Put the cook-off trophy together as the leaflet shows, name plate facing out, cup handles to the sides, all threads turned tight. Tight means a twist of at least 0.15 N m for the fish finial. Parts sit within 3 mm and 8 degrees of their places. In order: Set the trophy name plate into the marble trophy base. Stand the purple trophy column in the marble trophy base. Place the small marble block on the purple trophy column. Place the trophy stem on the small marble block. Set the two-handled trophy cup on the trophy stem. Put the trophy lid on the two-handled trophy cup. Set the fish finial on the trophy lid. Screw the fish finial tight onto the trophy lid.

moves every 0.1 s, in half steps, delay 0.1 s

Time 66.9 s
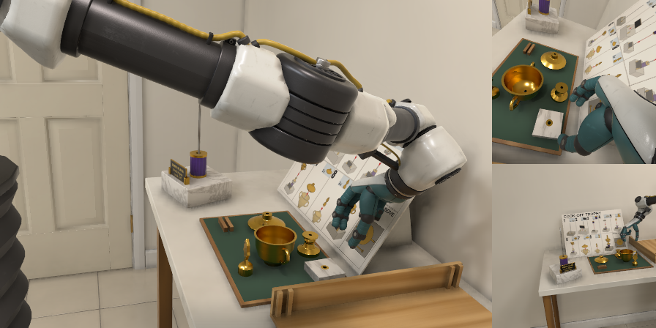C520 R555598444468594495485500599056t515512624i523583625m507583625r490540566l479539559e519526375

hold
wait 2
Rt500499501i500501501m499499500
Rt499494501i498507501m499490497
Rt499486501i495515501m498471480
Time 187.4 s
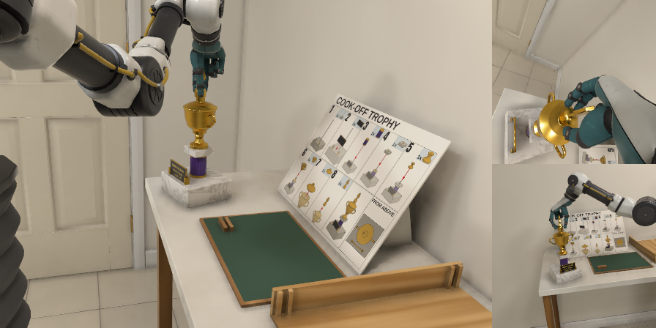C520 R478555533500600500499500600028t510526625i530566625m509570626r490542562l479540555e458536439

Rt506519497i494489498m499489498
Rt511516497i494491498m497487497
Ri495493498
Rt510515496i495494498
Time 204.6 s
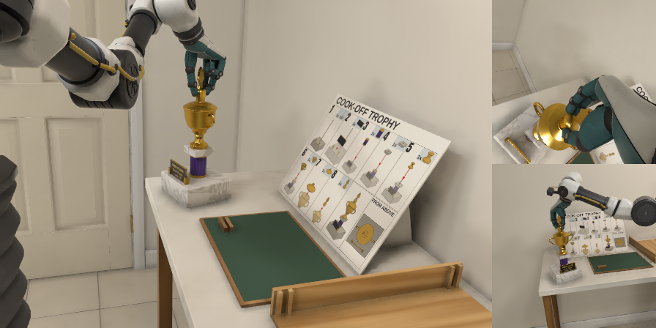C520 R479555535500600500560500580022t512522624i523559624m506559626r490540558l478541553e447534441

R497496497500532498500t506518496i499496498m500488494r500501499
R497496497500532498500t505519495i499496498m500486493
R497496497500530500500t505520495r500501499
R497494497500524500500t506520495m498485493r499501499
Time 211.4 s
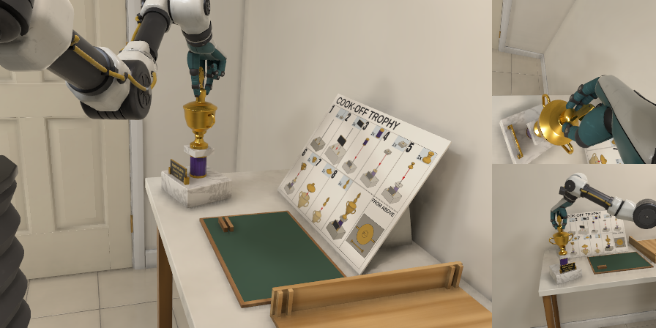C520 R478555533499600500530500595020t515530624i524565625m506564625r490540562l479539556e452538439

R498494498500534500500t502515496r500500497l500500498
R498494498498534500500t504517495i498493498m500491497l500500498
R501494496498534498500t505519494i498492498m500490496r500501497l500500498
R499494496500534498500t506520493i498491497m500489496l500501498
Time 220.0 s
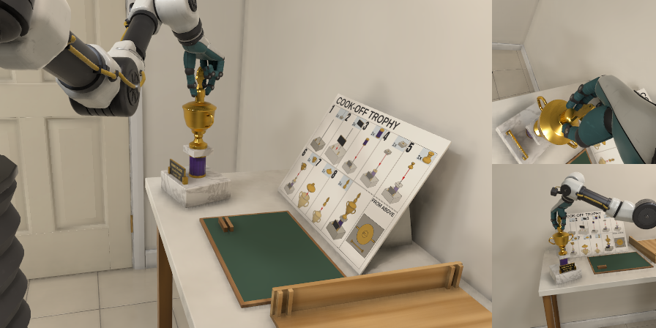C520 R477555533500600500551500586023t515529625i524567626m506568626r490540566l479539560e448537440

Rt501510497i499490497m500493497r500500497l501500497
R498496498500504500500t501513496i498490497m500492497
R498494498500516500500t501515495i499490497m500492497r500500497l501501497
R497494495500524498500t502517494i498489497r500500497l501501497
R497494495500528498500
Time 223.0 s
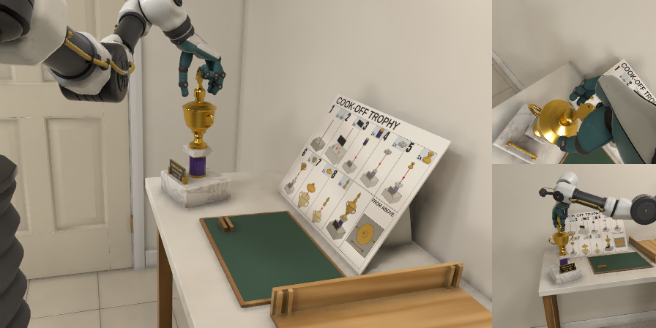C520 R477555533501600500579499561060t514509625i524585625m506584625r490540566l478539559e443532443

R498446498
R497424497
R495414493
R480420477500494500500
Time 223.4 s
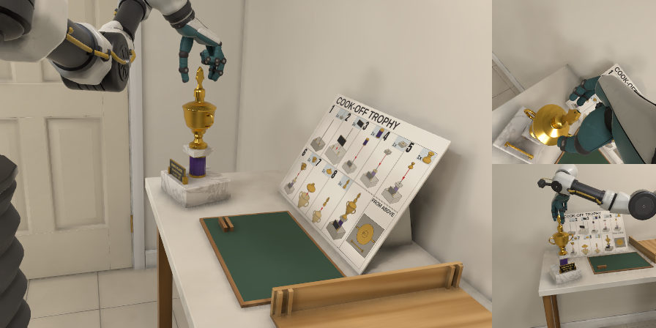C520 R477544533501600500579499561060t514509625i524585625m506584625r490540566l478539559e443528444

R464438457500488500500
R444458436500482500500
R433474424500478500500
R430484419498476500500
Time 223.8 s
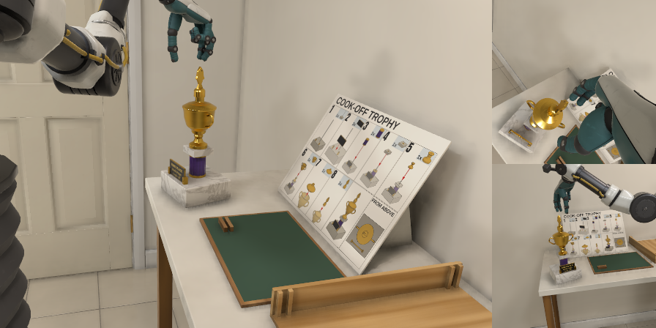C520 R470533524501600501573499568060t514509625i524585625m506584625r490540566l478539559e440530444

R433486422498476500500
R444488436498480502500
R457492452498486502500
R475494472498492500500
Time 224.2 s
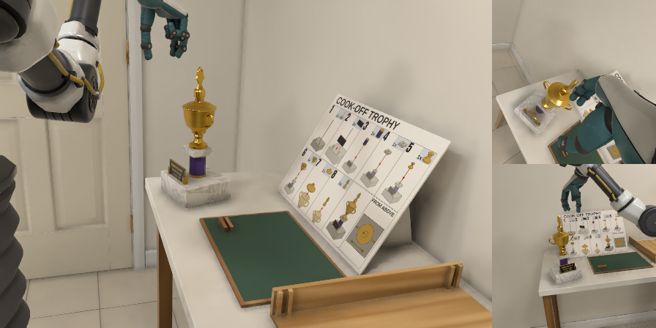C520 R458531510500600501563499578060t514509625i524585625m506584625r490540566l478539559e432540438

hold
hold
hold
hold
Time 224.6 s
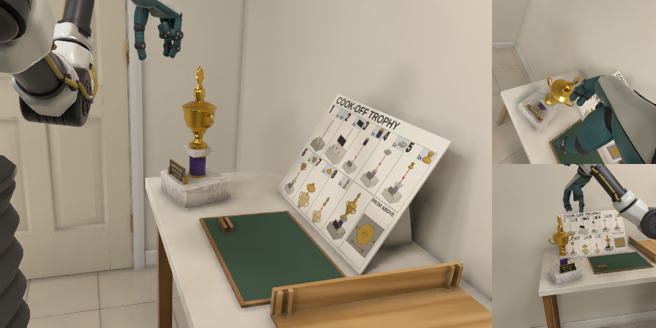C520 R456531508501600500561499580060t514509625i524585625m506584625r490540566l478539559e430541437

hold
hold
hold
hold
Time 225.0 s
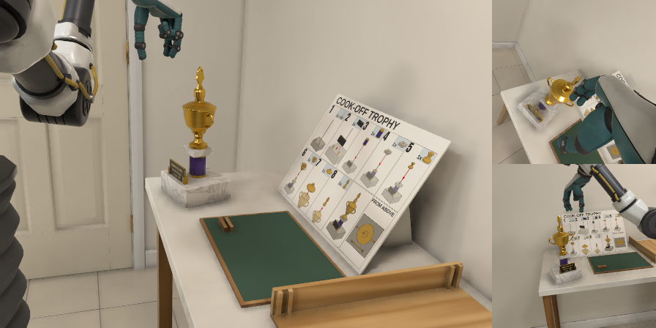C520 R456531508501600500561500579060t514509625i524585625m506584625r490540566l478539559e430541437

hold
hold
hold
hold
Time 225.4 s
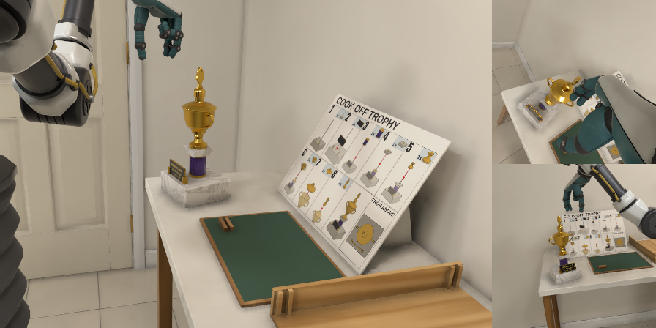C520 R456531508501600500561500579060t514509625i524585625m506584625r490540566l478539559e430541437

done
